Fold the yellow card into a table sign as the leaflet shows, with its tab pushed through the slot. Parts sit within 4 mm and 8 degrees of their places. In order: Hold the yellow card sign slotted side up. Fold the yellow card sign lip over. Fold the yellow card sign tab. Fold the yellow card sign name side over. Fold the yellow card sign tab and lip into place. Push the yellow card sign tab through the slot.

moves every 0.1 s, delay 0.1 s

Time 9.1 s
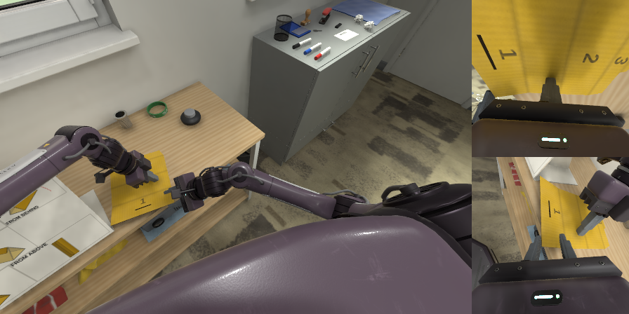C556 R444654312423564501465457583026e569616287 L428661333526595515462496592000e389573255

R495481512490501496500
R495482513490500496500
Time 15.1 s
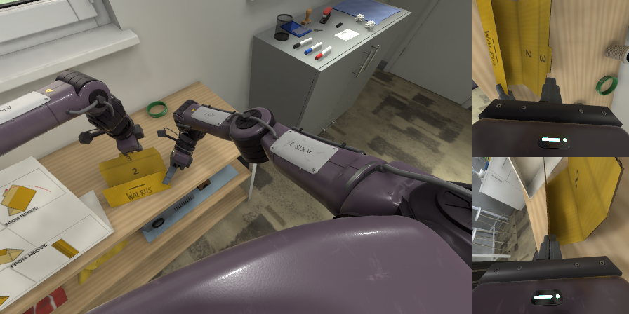C556 R439656326450557435469559575001e513577314 L417637349491597523464475590000e397550268

L509497478500500500540
L509502478500501500540
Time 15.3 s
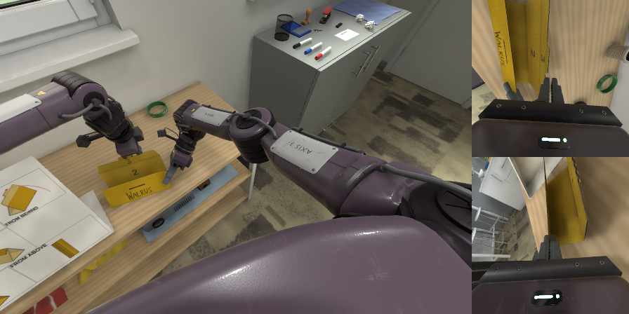C556 R438656326450557435469559575001e513577314 L419635345490597524463474589011e394550266

L508508476500501500540e492500491
L502512472499500500500e489501488
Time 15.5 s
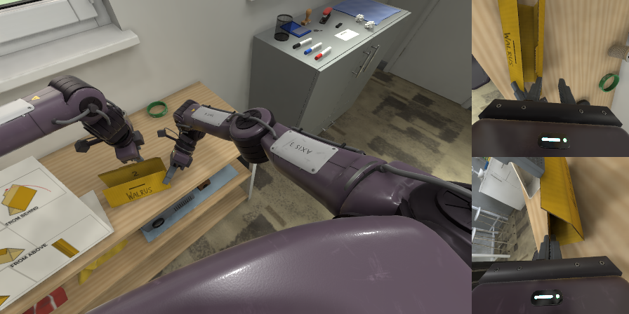C556 R438656327450557435469559575001e512577314 L421635341490597524464474590040e391549263

L494511471497500499500e489504485
L488511475496500499500
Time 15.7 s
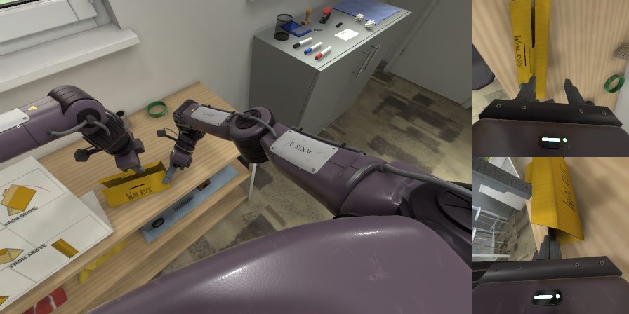C556 R438656326450557435469559575001e512577314 L421637333491597523464476590058e388549258

L487511482496500499500
R502500499 L490512486496500498500
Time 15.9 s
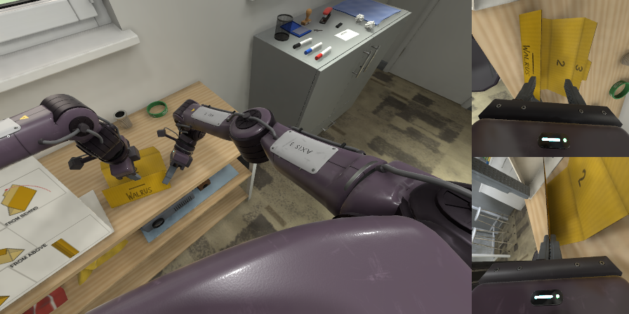C556 R439656327450557435469559575001e513577314 L419639329492598521464478590058e387550257

L493512489495500498500
L497513494494500498500
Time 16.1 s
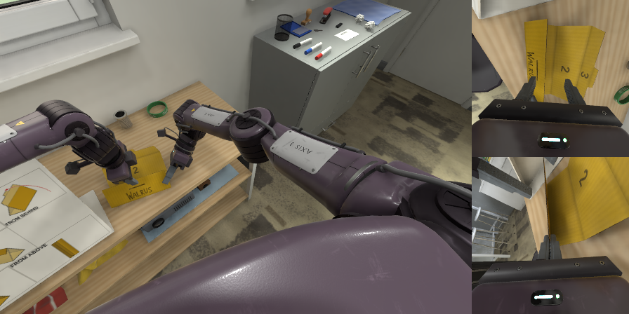C556 R438656327450557435469559575001e513577314 L416642327493598517463481591058e385551255

L500513498494500498500
L501511500495500498500
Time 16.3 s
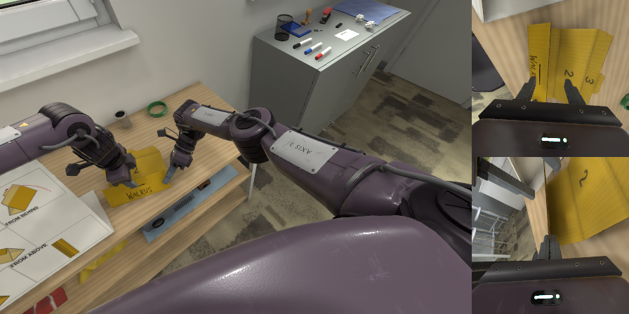C556 R438656327450557435469559575001e513577314 L416645326495599513463486592058e386552255

L502507499496500498500
L504503493496500498500
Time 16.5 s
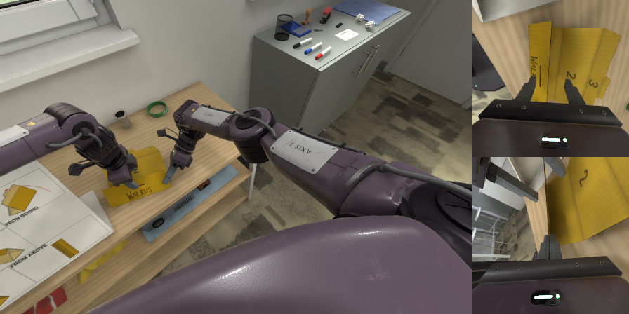C556 R438656327450557435469559575001e513577314 L416648326497600508463491592058e388554257

L505498489495500498500
L505493489493500498500
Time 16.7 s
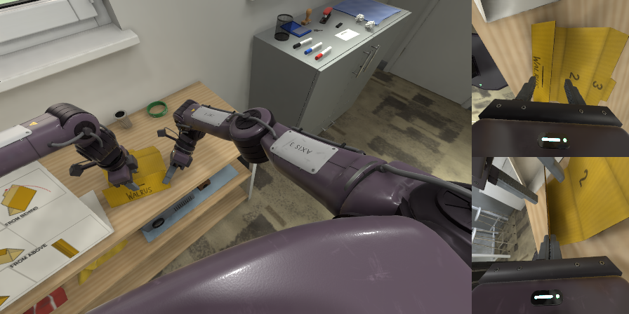C556 R438656327450557435469559575001e513577314 L417648323499600505463495593058e388554258

L504490493491500497500e509491512
L502491497490500496500e513488516
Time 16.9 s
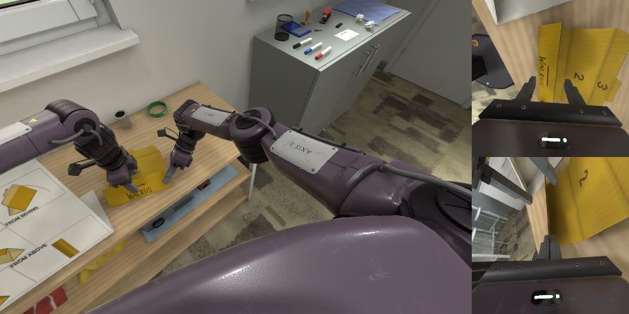C556 R438656327450557435469559575001e513577314 L417647322500600500463500593058e388553258

L501493501492500497500e513491518
L501496501496500499500
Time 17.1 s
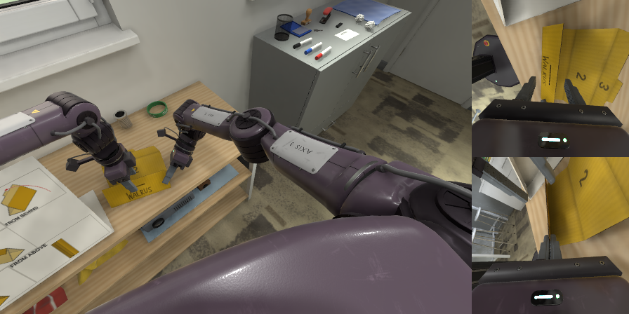C556 R438656327450557435469559575001e513577314 L417645322503600493463508592058e390551261

hold
L500499499
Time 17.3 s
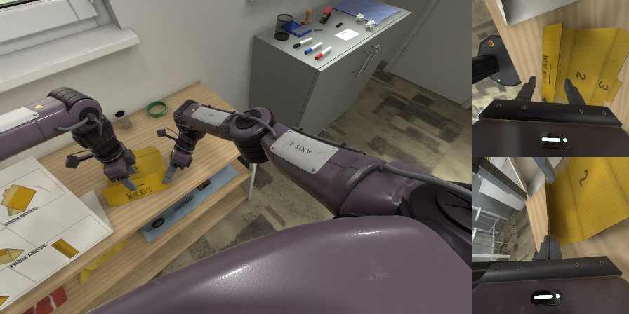C556 R438656327450557435469559575001e513577314 L417644322504599491463510592058e392549263

hold
L501495503502500501500
L504485513507499503500e500487501
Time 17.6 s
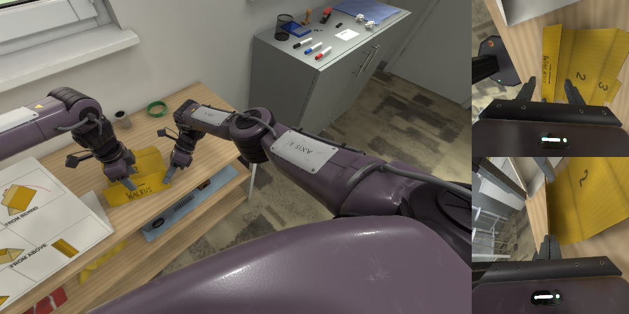C556 R438656327450557435469559575001e513577314 L417644322504600491463510592058e392549263

L505477524512499505500e504481503
L503480533512499505500
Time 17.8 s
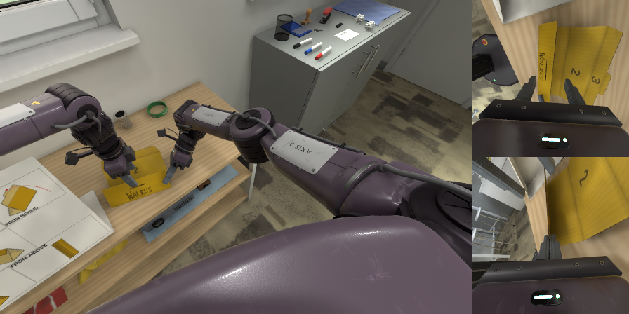C556 R438657327450557435469559575001e513577314 L418640326501600498462502592058e392547263

L500487538510500504500
L497491542508500503500
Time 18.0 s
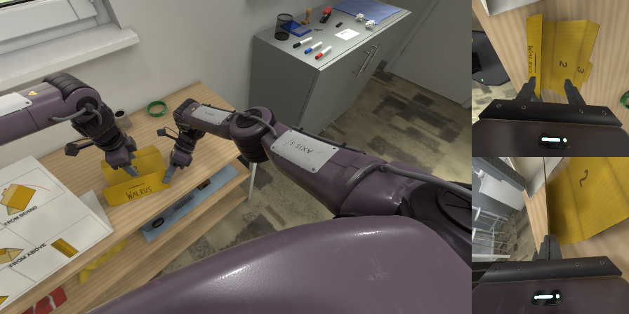C556 R438656327450557435469559575001e513576314 L418636334497600506462493592058e393543264

L494495541506500503500
L492497540504500502500
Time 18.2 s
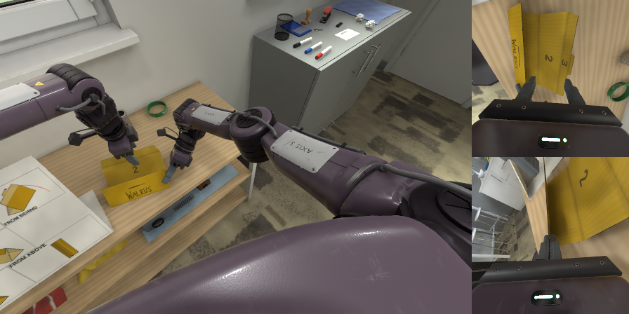C556 R438656327450557435469559575001e513576314 L416634346495599513462486591058e398543270

L490499539503500501500
L489503538
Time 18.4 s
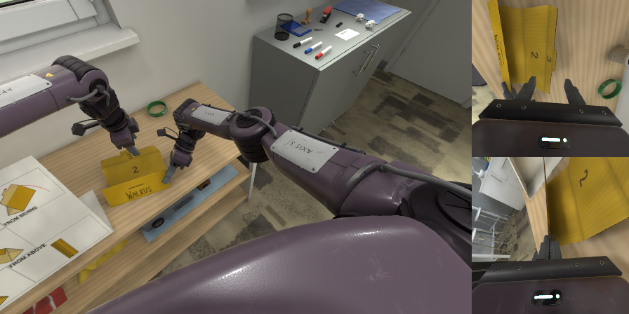C556 R438656327450557435469559575001e513576314 L415634352494599514462485591058e401544272

L489509533502500501500
L493521521
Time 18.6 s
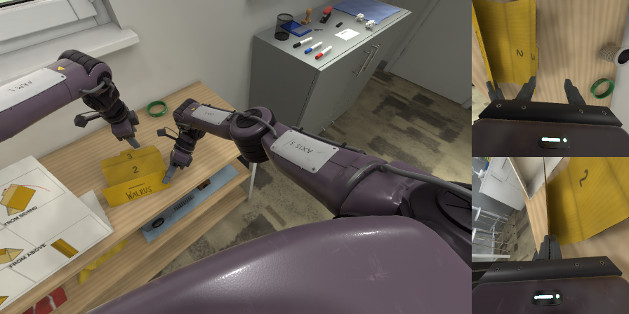C556 R438656327450557435469559575001e513576314 L412635361494599515462484591058e409546277

L498528508
L502519495
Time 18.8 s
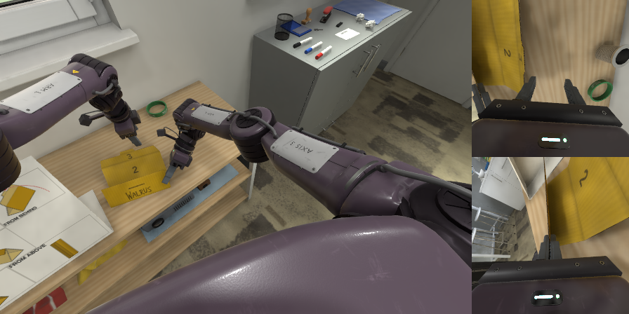C556 R438656326450557435469559575001e513576314 L410641365494599516462483591058e415550281

L505503486
L507491480502500500500
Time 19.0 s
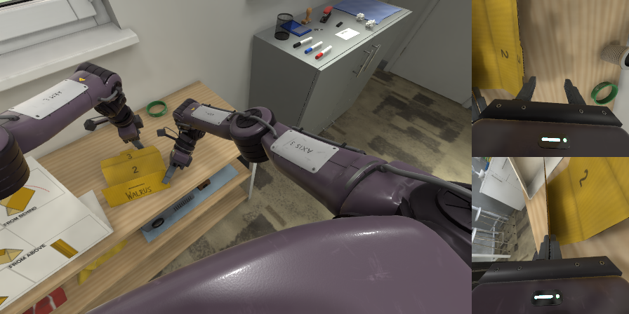C556 R438656326450557435469559575001e513576313 L411644363493599516462483591058e416553281

L509486478502500501500
L509486476502500501500
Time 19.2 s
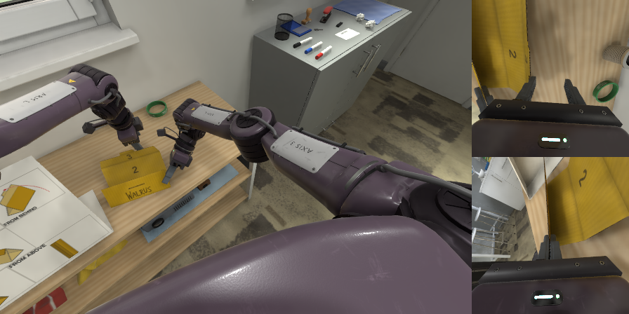C556 R438656326450557435469559575001e513576314 L413641359493598518462481591058e409550278

L511489475502500501500
L511493473
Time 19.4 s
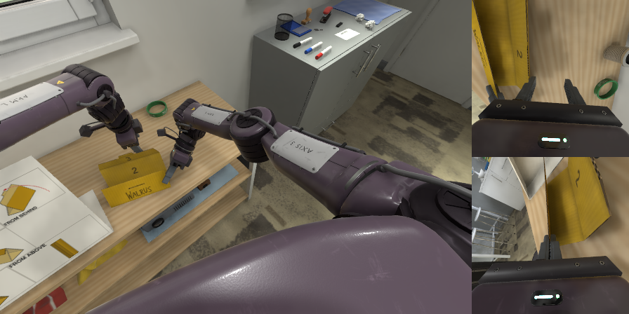C556 R438656327450557435469559575001e513576314 L415638353492598520462479590058e400547271

L511495474501500501500
L509496476502500501500
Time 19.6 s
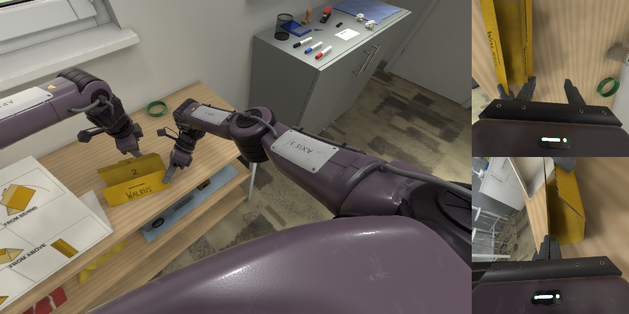C556 R438656327450557435469559575001e513576314 L417637349491598520462478590058e398547270

L507499477502500500500e488496488
L504503476e489497488
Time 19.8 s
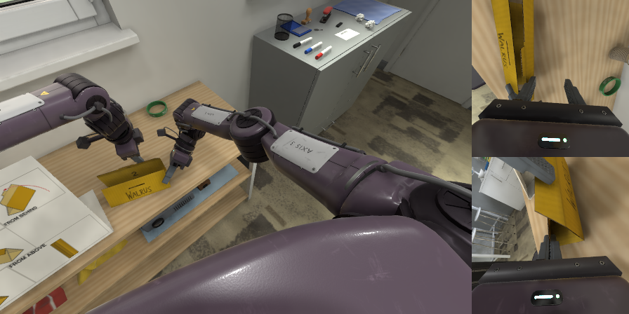C556 R438656327450557435469559575001e513577314 L419636344491597522463476590058e395546266

L501506475e489503488
L499509473498500500500
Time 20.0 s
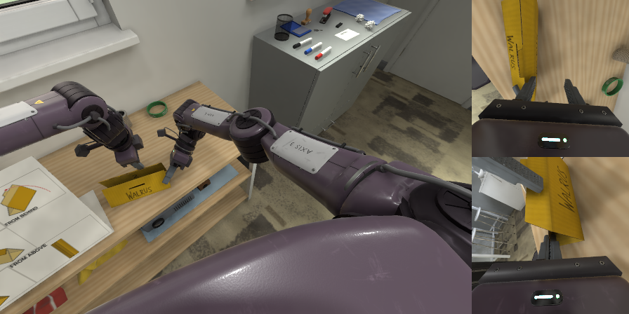C556 R438656327450557435469559575001e513577314 L419638337491597523462476589058e390546261

L496509475
L494507480498500499500
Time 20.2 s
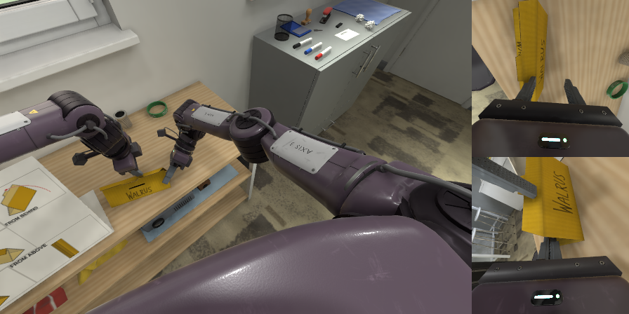C556 R438656327450557435469559575001e513577314 L419640333491597521462477590058e389547260

L492506485497500499500
L492508487496501499500
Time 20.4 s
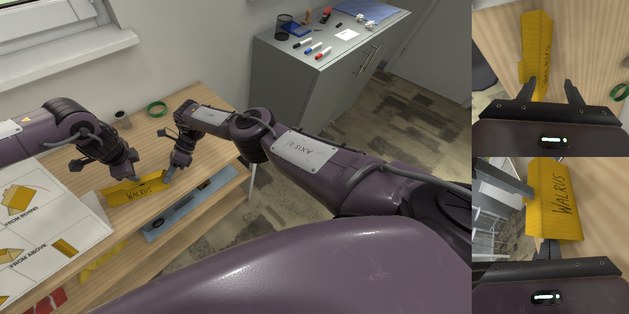C556 R438656327450557435469559575001e513577314 L417641329492598520462478590058e387547257

L494509488495501499500
L498511491494500498500
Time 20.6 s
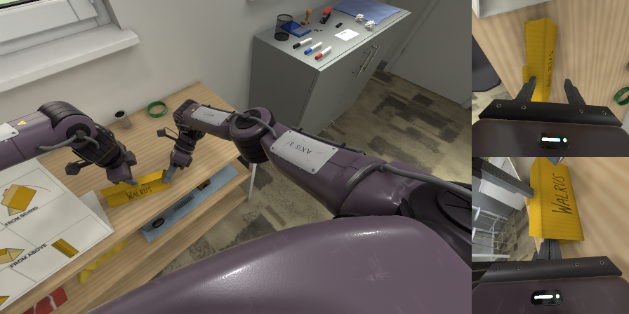C556 R438656327450557435469559575001e513577314 L415643326494598516462482591058e386548255

L501512495494500498500
L502511498495500498500
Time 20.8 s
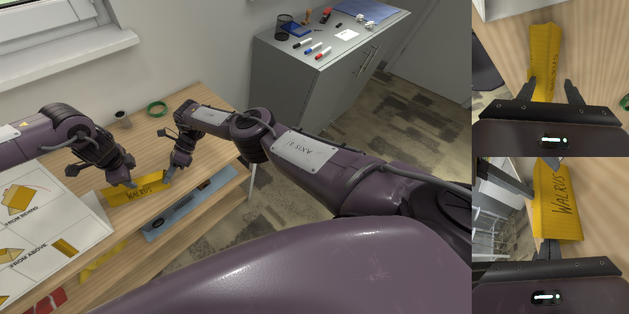C556 R438656327450557435469559575001e513577314 L415645325495599513462486591058e386549256

L502508499496500498500
L504504494496500499500e505499507
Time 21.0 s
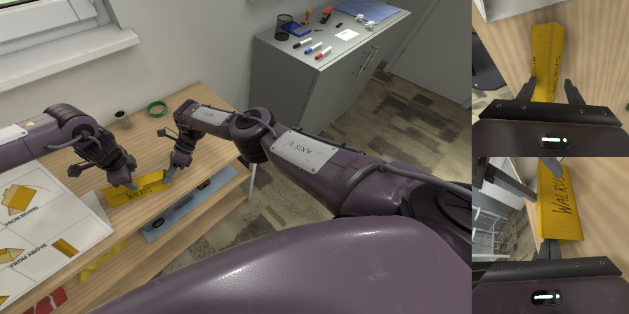C556 R438656327450557435469559575001e513577314 L416648325497600508461491592058e388550258

L505499490495500498500e504495505
L505493490493500497500e504493507
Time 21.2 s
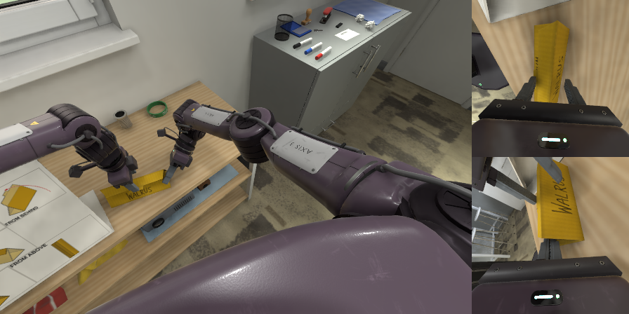C556 R438656327450557435469559575001e513577314 L416648323498600506461494592058e388550258

L504490493491500497500
L503491497490501496500
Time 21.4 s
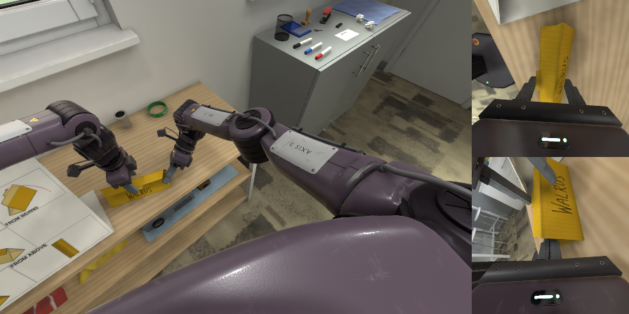C556 R438657327450557435469559575001e513577314 L417646321501600500461500592058e389548259

L501493501492500497500e513496515
L501496501496500498500e509496510
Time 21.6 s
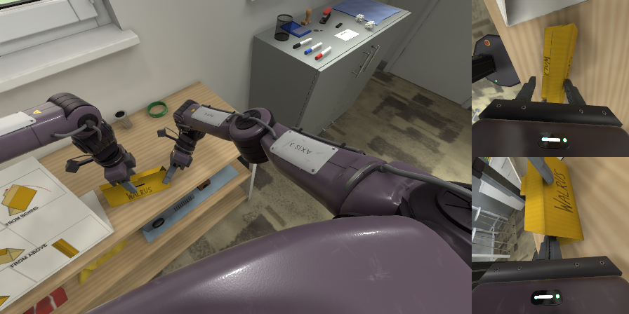C556 R438657327450557435469559575001e513577314 L417645321504600492462508592058e391547262

L501498500
hold
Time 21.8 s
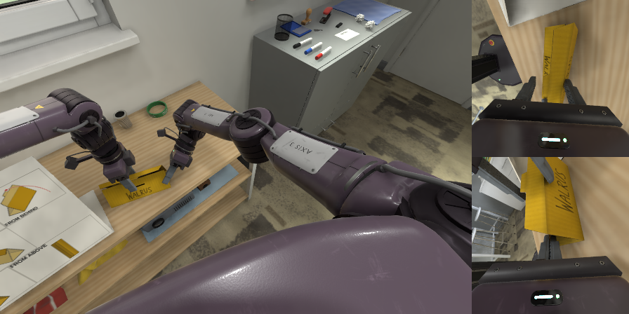C556 R438657326450557435469559575001e513577314 L417644321505599490462511592058e392546263

hold
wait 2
L501499498
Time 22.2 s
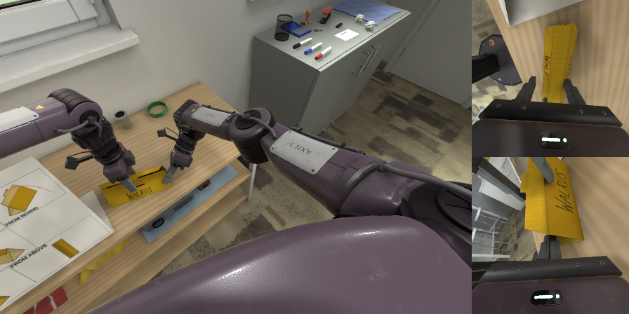C556 R438657327450557435469559575001e513577314 L417644321505599490462511592058e392546263

hold
hold
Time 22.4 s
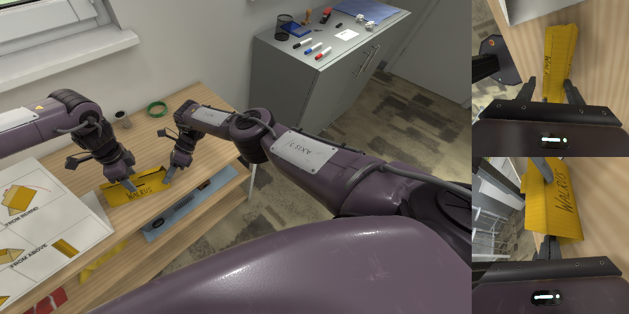C556 R438657327450557435469559575001e513577314 L417644321505599490462511592058e392546263

L502499499500500501475
hold
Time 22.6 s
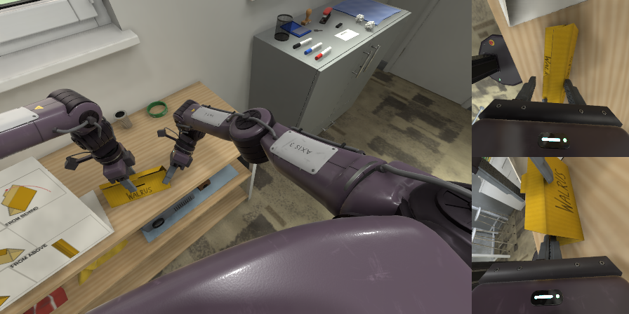C556 R438657327450557435469559575001e513577314 L417644321505599490462511592058e392546263

L502499499500500500500
L501499499
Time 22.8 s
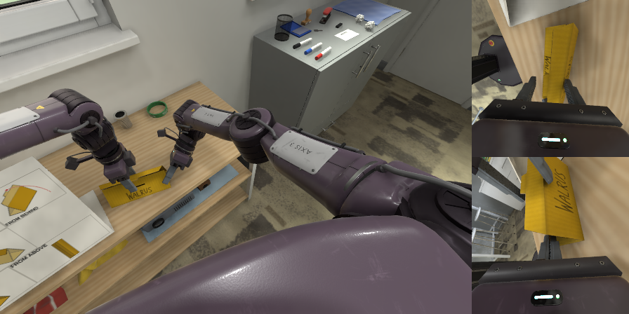C556 R438657327450557435469559575001e513577314 L417644321504599491462510592044e392546263

hold
hold
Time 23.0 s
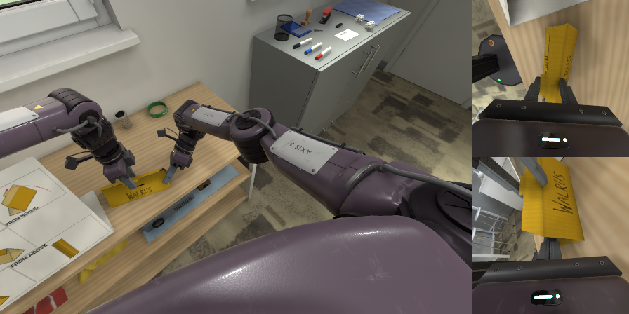C556 R438657327450557435469559575001e513577314 L417644321504599491462510592035e392546263

L501502499500500500495
L500503501503500502500
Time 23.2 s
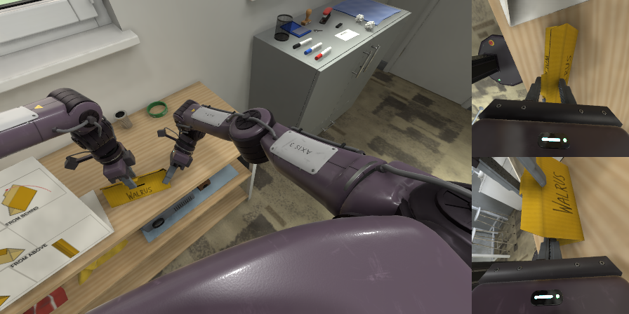C556 R438657327450557435469559575001e513577314 L417644321504599491462510592031e392546263

L499505502509500504492
L499505503513500505500
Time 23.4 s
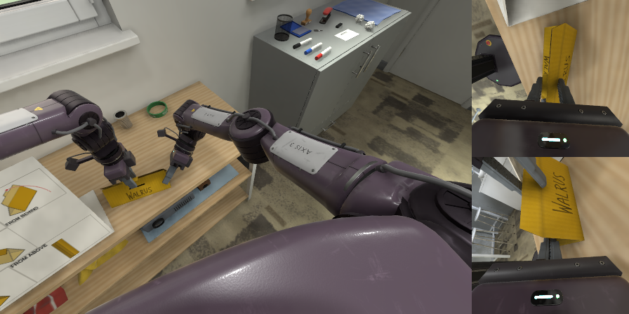C556 R438657327450557435469559575001e513577314 L417645322502600495462506592024e391546263

L499503502514500505492
L499502503514500506493
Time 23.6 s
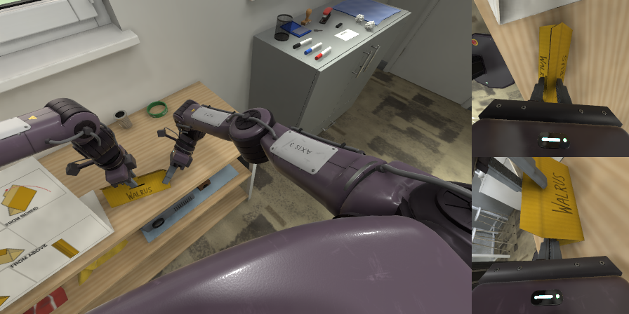C556 R438657327450557435469559575001e513577314 L417646322498600505462494592017e389546259

L499501503515500506492
L500501504515500506500
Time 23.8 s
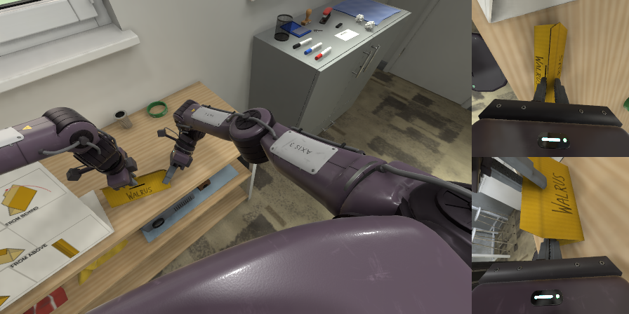C556 R438657327450557435469559575001e513577314 L416646323493598516462483591015e386547256

L499500504515500506492
L500499504513500506500
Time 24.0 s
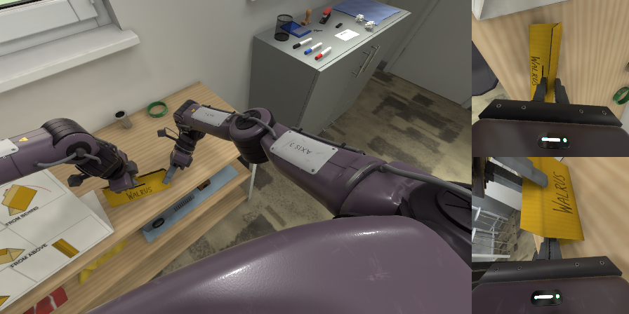C556 R438657327450557435469559575001e513577314 L416646325488595530464468587016e383548251

L499498503511500505500e497500494
L501498502508500503495
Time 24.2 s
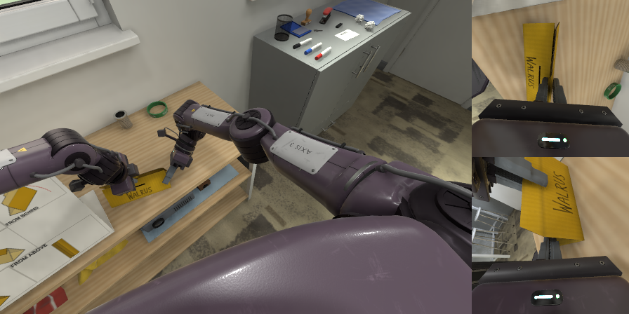C556 R438657327450557435469559575001e513577314 L416646325485592536465461585006e383548250

L501498500
hold
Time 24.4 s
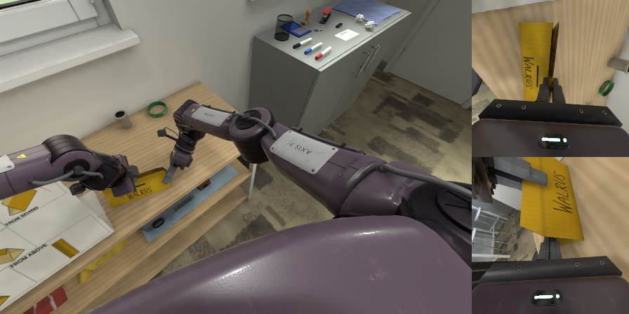C556 R438657327450557435469559575001e513577314 L416646325483590541465456583007e382548248

hold
L501499500
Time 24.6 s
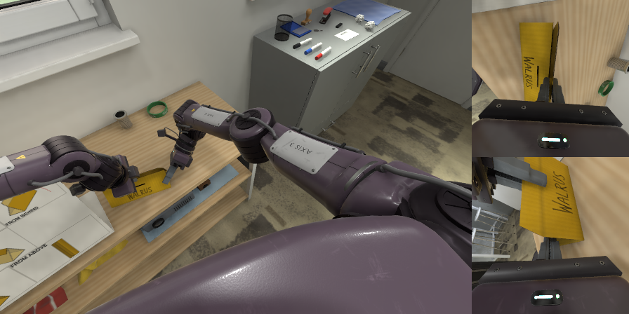C556 R438657327450557435469559575001e513577314 L416646325483590541465456583003e382548248

hold
hold
hold
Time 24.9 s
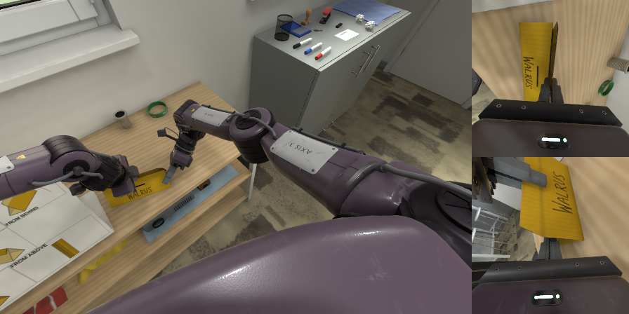C556 R438657327450557435469559575001e513577314 L416646326483590541465456583002e382548248

L501499499500500500528
hold
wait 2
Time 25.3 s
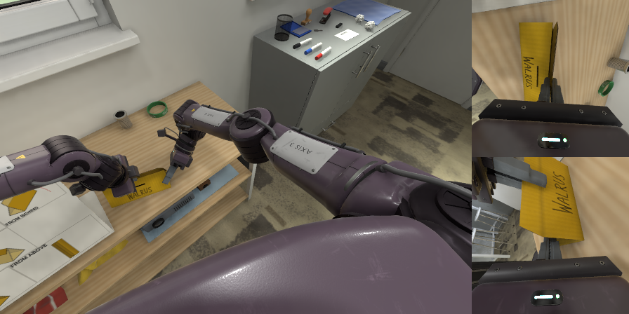C556 R438657327450557435469559575001e513577314 L416646325483590541465456583014e382548248

hold
hold
